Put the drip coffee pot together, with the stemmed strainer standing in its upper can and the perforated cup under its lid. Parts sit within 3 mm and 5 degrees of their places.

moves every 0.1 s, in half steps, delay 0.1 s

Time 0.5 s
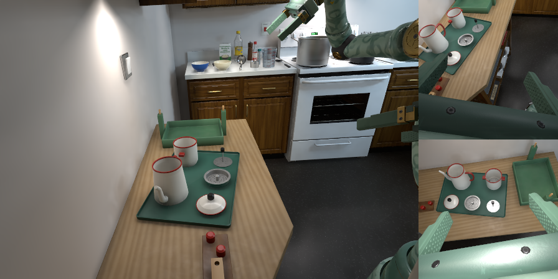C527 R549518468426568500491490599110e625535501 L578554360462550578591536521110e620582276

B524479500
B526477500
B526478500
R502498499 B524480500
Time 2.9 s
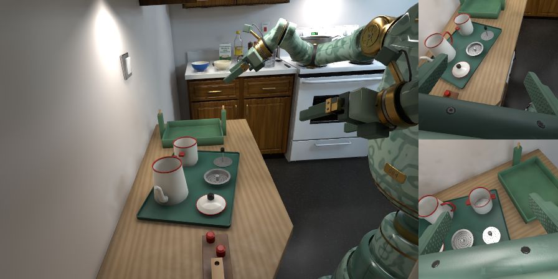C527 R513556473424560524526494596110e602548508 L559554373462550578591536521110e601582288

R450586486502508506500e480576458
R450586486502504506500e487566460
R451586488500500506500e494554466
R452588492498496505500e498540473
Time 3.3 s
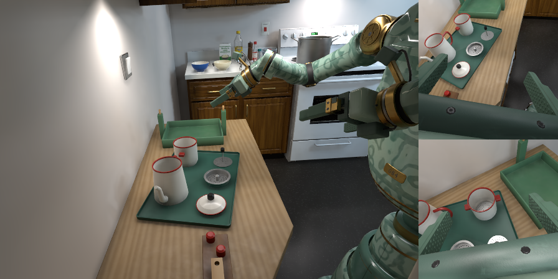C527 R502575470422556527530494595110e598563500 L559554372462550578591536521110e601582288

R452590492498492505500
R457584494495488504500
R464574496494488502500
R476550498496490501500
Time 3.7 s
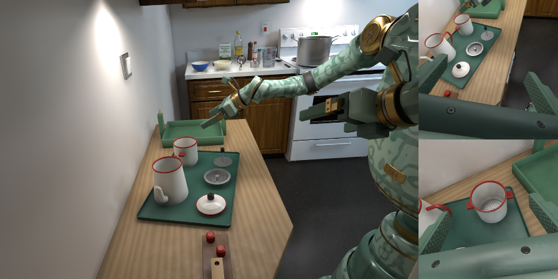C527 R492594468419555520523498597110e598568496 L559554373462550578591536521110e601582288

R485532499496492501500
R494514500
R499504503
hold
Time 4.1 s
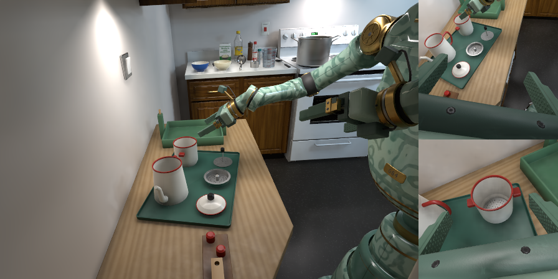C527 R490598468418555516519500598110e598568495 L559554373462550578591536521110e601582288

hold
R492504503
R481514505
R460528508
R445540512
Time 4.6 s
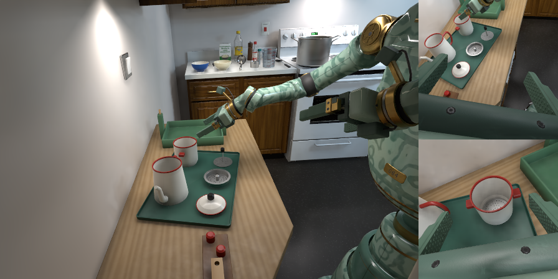C527 R487600469418555516519500598110e595569493 L559554373462550578591536521110e601582288

R439544514503500501500
R441546513
R453540511
R465532509
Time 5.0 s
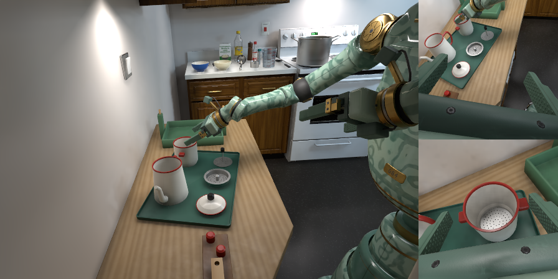C527 R474610472418554517519499598110e586572485 L559554373462550578591536521110e601582288

R477524506
R484518504
R494510500
hold
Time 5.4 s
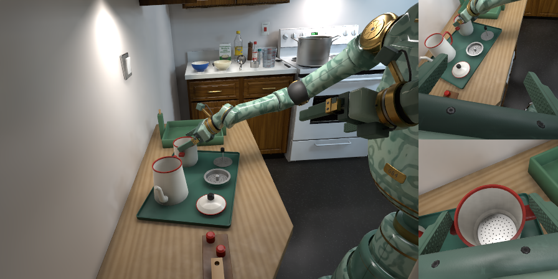C527 R469615473418554517519499598110e583572482 L559554373462550578591536521110e601582288

hold
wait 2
R500500500500502500460
R500500500500502500460
R500498500500500500460
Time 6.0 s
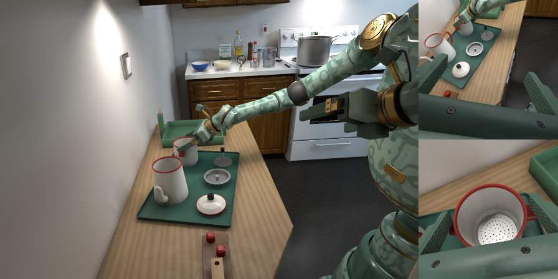C527 R469616473418554517520499598095e583573481 L559554373462550578591536521110e601582288

R500498500500500500490
R500492500500500500490
R500480500500500500490
R500460500
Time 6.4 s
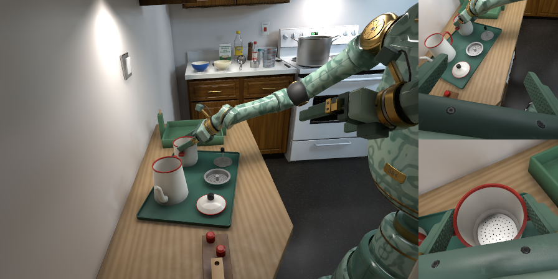C527 R469614473418554517520499598095e583572482 L559554373462550578591536521110e601582288

R503436501
R501416497e499480522
R501404491e495478517
R496402478
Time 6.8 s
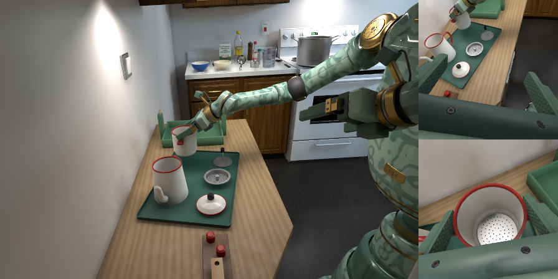C527 R469601473418555517520499598095e583569485 L559554373462550578591536521110e601582288

R492408456
R489426436
R486446418
R485464407
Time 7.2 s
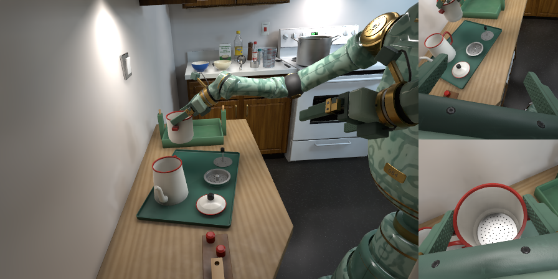C527 R467583462418555518520499598095e578565484 L559554373462550578591536521110e601582288

R483476404
R483486402
R484494399
R484502406
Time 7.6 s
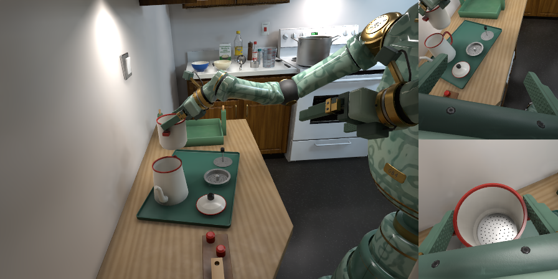C527 R462579437418554518520499598095e566567465 L559554373462550578591536521110e601582288

R487510413
R490510433
R495508457
R500506477
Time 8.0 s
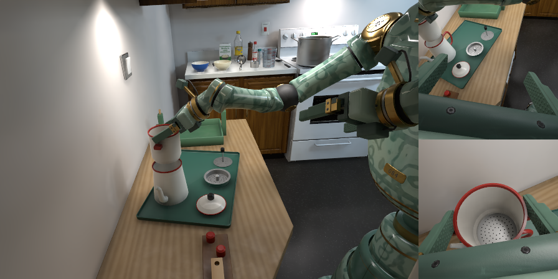C527 R460581423418554518520499598095e562567454 L559554372462550578591536521110e601582288

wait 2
R501498502
hold
R502500499
R504506499
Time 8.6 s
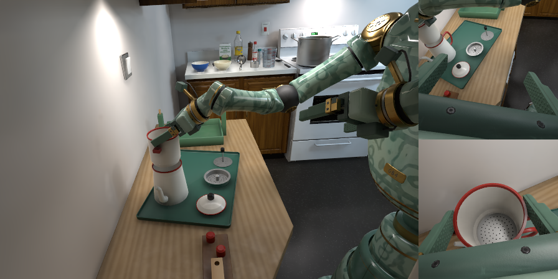C527 R460582421418554517520499598095e562567453 L559554372462550578591536521110e601582288

R504514499
R502518499
R502520499
R502520499
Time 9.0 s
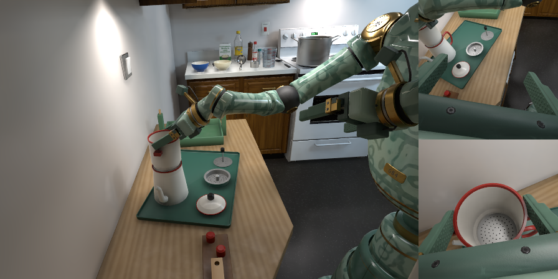C527 R460585421418554517520499598095e563569453 L559554372462550578591536521110e601582288

R502514499
R503506501
hold
hold
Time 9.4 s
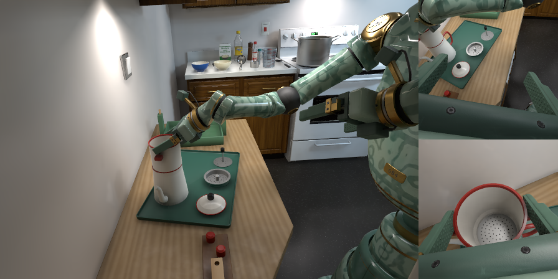C527 R460588421418554517520499598095e564569453 L559554372462550578591536521110e601582288

R500502500500500500515
hold
hold
hold
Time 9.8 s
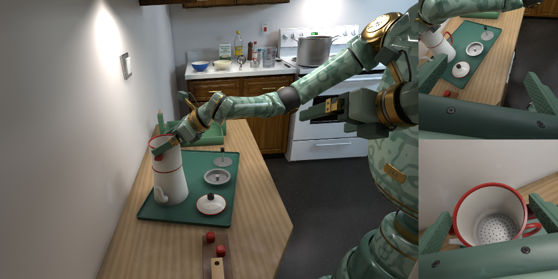C527 R460588421418554517520499598110e564569453 L559554372462550578591536521110e601582288

R506494500
R515486499
R530478500499500498500e513514506
R546470504500500496500
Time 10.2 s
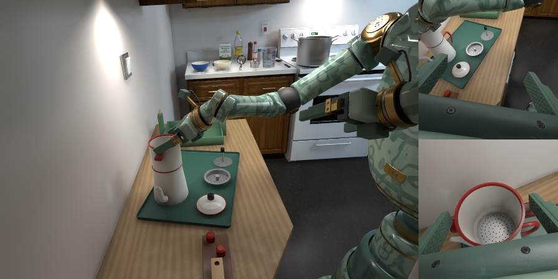C527 R463586421418555517520499598110e565571454 L559554372462550578591536521110e601582288

R560476518499500492460
R569496543497500486460
R574512560495500481460
R574520568496500478462
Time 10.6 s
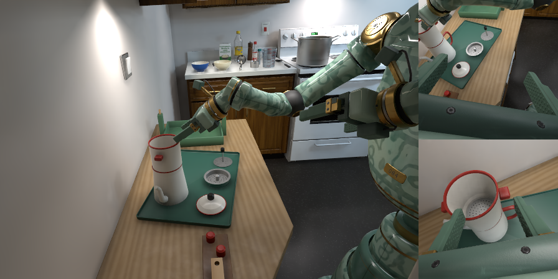C527 R476583427422561516519499598070e570574460 L559554372462550578591536521110e601582288

R575524570496502478500
R577530570496502478500
R576534568496500478500e556510552
R577534570496500478500
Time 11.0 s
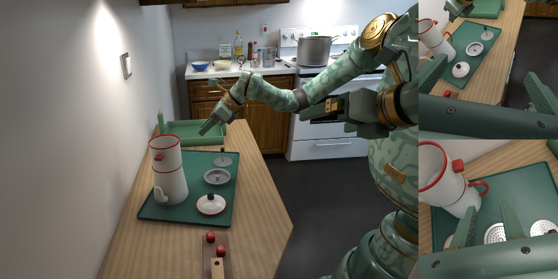C527 R492589442433573514520499598032e581577473 L559554372462550578591536521110e601582288

R579534569496502478500
R578534567496502478500
R574534567496500478500e559482557
R567530560497500480500e554480548
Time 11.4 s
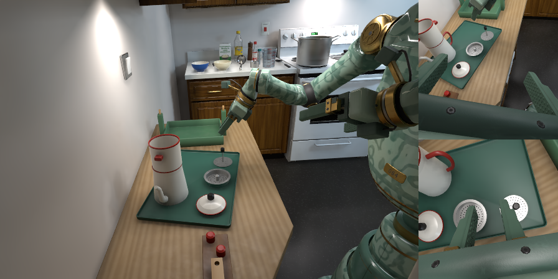C527 R509597457445583512520499598032e595576486 L559554373462550578591536521110e601582288

R554524548497502482500
R537516531498502488500
R519510516500500494500
R508504505
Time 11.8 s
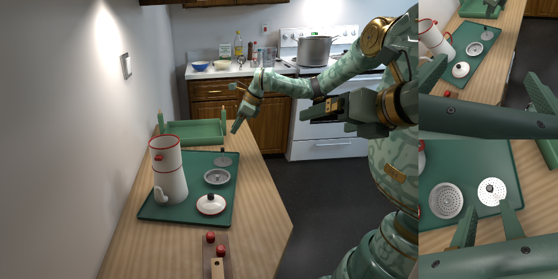C527 R520601466455589510520499598032e605572495 L559554373462550578591536521110e601582288

hold
hold
R494508502
R489520504
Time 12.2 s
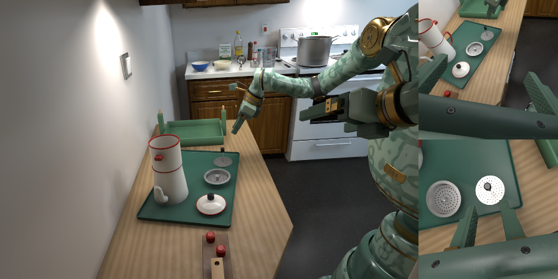C527 R519602466455589510520499598032e605572495 L559554373462550578591536521110e601582288

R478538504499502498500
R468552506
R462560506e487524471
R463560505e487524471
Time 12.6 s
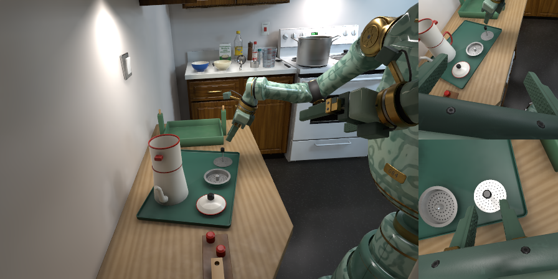C527 R513613468456589510521499598032e603576490 L559554373462550578591536521110e601582288

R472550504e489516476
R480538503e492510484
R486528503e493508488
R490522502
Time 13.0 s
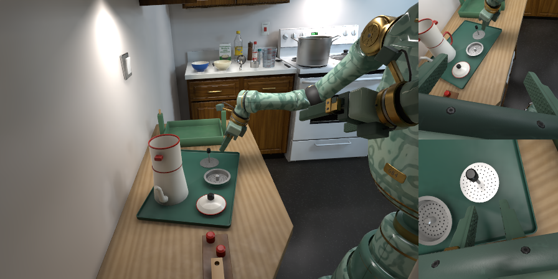C527 R508622469456589510521499598032e600579486 L559554373462550578591536521110e601582288

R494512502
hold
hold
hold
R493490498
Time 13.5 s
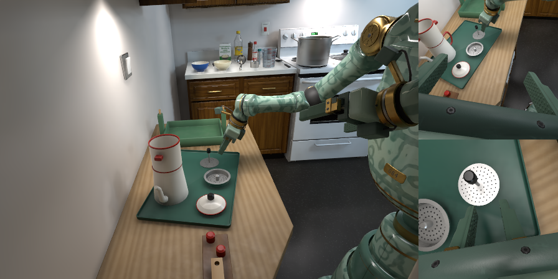C527 R507624469456589510521499598032e600579485 L559554373462550578591536521110e601582288

R480482497
R464476494
R453474494
R454490496
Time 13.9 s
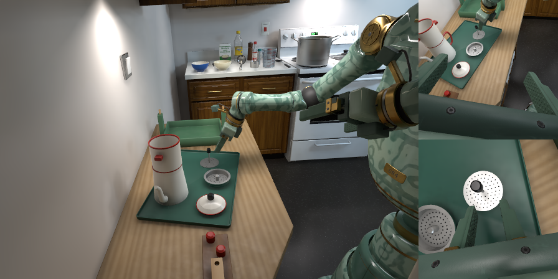C527 R501620468456589510521499598032e593578483 L559554373462550578591536521110e601582288

R463512499
R477522502
R488522502
R494512500
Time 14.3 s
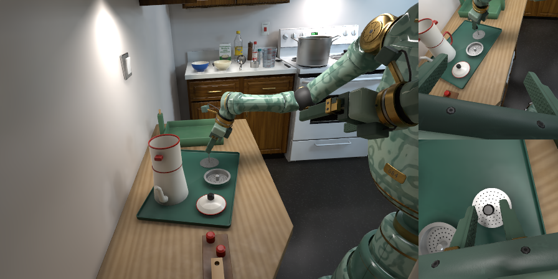C527 R494623468456589510521499598032e588578479 L559554373462550578591536521110e601582288

hold
hold
hold
hold
hold
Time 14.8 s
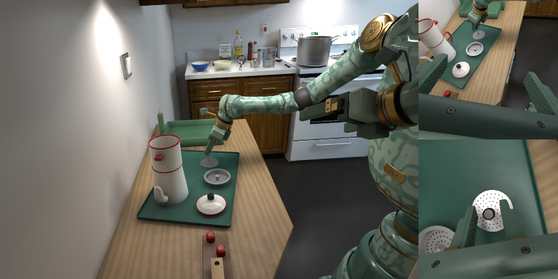C527 R493624468456589510521499598032e588578479 L559554373462550578591536521110e601582288

R502500499500500500468
hold
hold
hold
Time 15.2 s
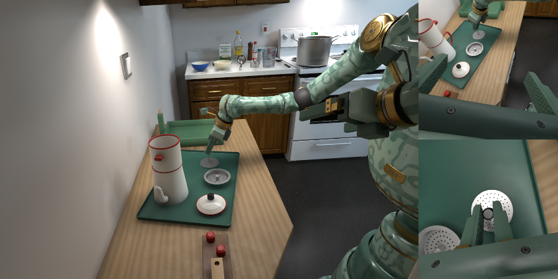C527 R493624468456589510521499598014e588578479 L559554373462550578591536521110e601582288

R500492500
R500482500
R501462502
R501438502e493490505
R500418500e487486505
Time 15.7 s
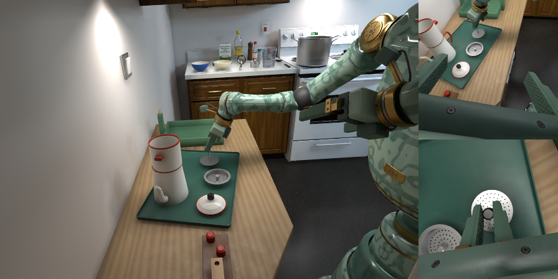C527 R493618468456589510521499598014e587576480 L559554373462550578591536521110e601582288

R501406497e480478510
R499398498e474474512
R500398500e469470507
R495400493e461468499
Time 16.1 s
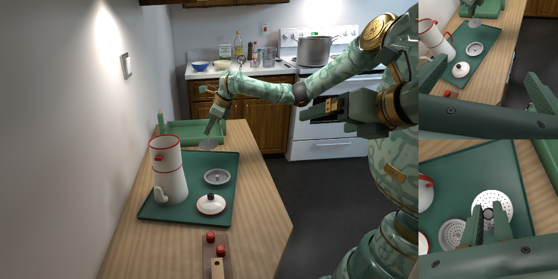C527 R493597468456589510521499598014e582571482 L559554373462550578591536521110e601582288

R487400481e451464488
R476410464e442464475
R463422447e435464458
R455440436
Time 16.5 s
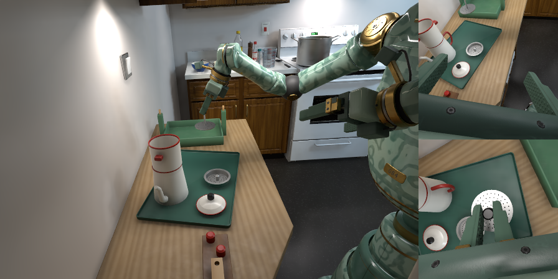C527 R489577462456589510521499598014e570563477 L559554373462550578591536521110e601582288

R449456427
R447468421
R446476418
R443484416
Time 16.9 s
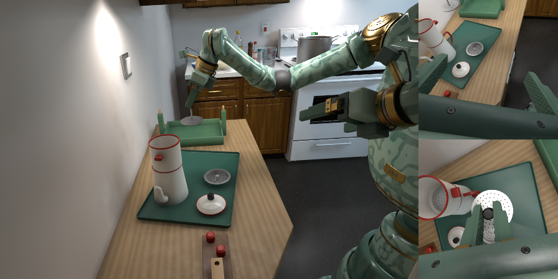C527 R478568446457589511521499598014e557555462 L559554373462550578591536521110e601582288

R443492416
R447500421
R452508428
R462512444
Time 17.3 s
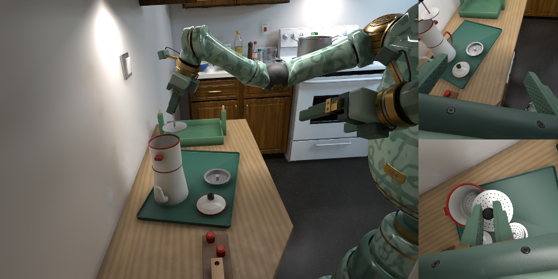C527 R467567430457589511521498598014e551548450 L559554372462550578591536521110e601582288

R476510464
R487508481
R495504493
hold
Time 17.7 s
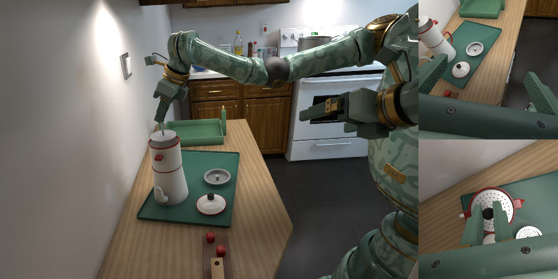C527 R461569421456589511521499598014e549543442 L559554372462550578591536521110e601582288

hold
hold
R502506499
R502514499
R502522499
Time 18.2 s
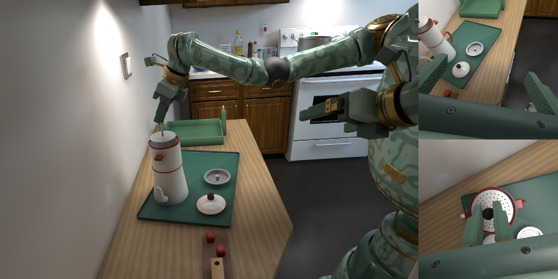C527 R461569421456589510521499598014e549543442 L559554372462550578591536521110e601582288

R500530500
R500544500
R500554500
R501560502
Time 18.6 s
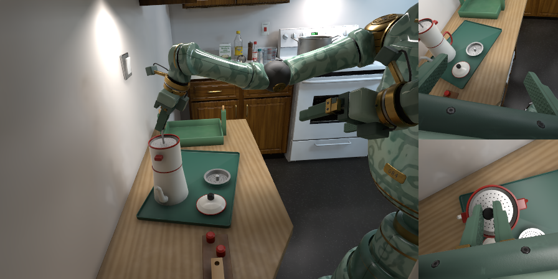C527 R461578421456589511521499598014e550547442 L559554372462550578591536521110e601582288

R502560499
R502552499
R502542499
R500532500
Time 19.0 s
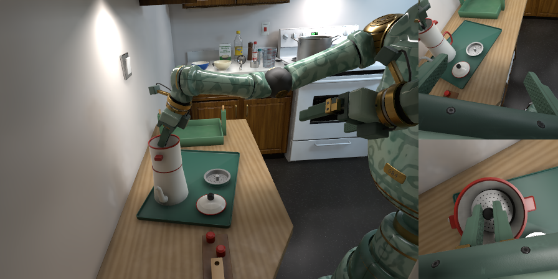C527 R461591421456589511521499598014e552552442 L559554372462550578591536521110e601582288

R500522500
R502510499
R502502499
hold
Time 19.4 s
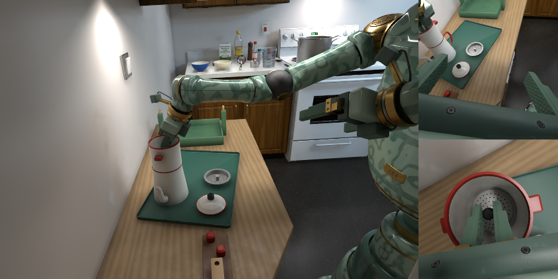C527 R461595421456589511521499598014e552552442 L559554372462550578591536521110e601582288

hold
R500502500500500500512
hold
hold
R503498501
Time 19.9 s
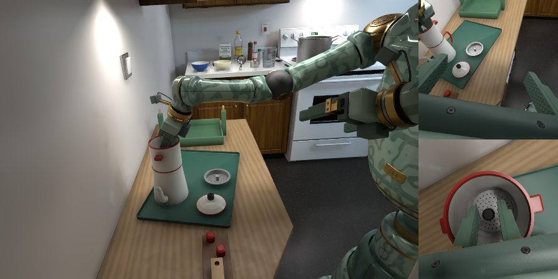C527 R460595421456589511521499598026e552553442 L559554372462550578591536521110e601582288

R504492500
R506480500
R508460499500498500500
R514438497501498502500
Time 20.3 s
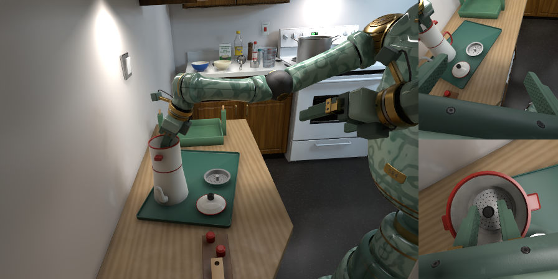C527 R462591421456589510520499598026e552553443 L559554372462550578591536521110e601582288

R528434500500498504503
R546452509500496506500
R563476519500494513500
R581498528502492516500
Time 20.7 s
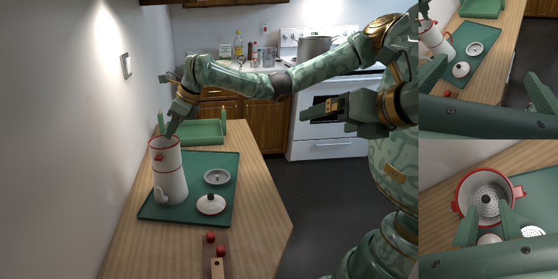C527 R471580422449586509517500599029e557559452 L559554372462550578591536521110e601582288

R591518532503490518500
R592536530501490519500e584566582
R584550526501490519500
R579562524501490519500
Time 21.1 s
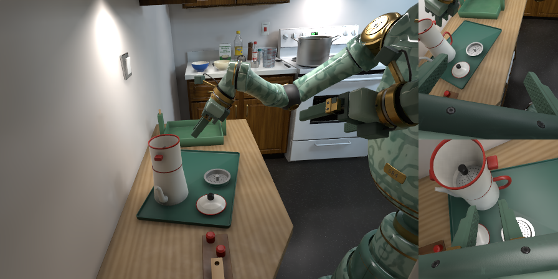C527 R490587429436577506510501600029e574573470 L559554372462550578591536521110e601582288

R577566525503490518500
R577564525503490518500
R579562522501490519500
R577562523501490519500
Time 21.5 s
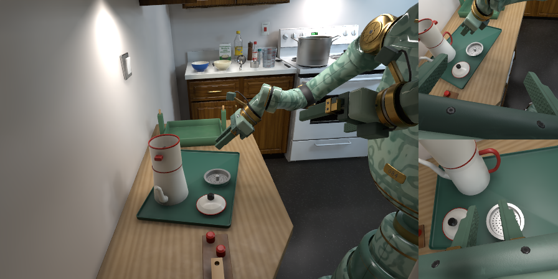C527 R507601434425567501502500600029e595576487 L559554373462550578591536521110e601582288

R574560522503490518500
R566554518502490516500
R555544516501492515500
R536528510500496511500e545496513
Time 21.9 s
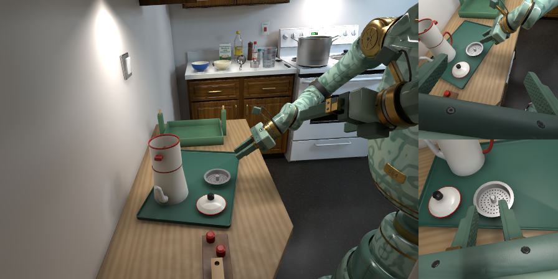C527 R522613438418557496495499600029e612573496 L559554373462550578591536521110e601582288

R519516506500498504500
hold
hold
hold
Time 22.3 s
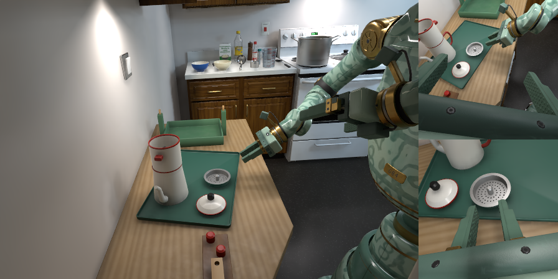C527 R524615439417555495494499600029e615573497 L559554373462550578591536521110e601582288

hold
R489504500
R476514498
R454526498
R437536496501500502500
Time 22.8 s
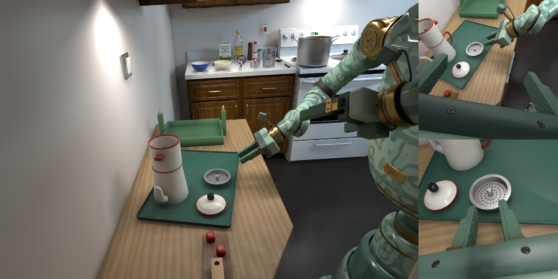C527 R520618439417555495494499600029e612575494 L559554373462550578591536521110e601582288

R428544495
R430546496
R445540497
R463534497
